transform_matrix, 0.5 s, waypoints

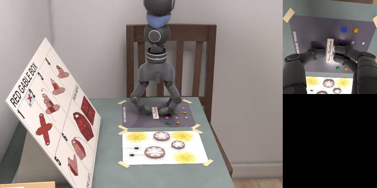R 487 -625 807, -1 0 -100, -77 64 1, 21, tips 0 -22 159, 15 21 160, -15 21 160. Base. Camera 1353 212 1426, -63 -66 -42, -73 69 1
matrix: -0.643 -0.766 -0.007 0.487 -0.766 0.643 0.004 -0.625 0.001 0.008 -1.000 0.807; gripper: 0.021; thumb: 0.000 -0.022 0.159; index: 0.015 0.021 0.160; middle: -0.015 0.021 0.160
base: 0.000 0.000 0.000

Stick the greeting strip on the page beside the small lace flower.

matrix: -0.643 -0.766 -0.005 0.488 -0.766 0.643 0.004 -0.625 0.000 0.006 -1.000 0.805; gripper: 0.012; thumb: 0.000 -0.017 0.159; index: 0.015 0.016 0.160; middle: -0.015 0.016 0.160
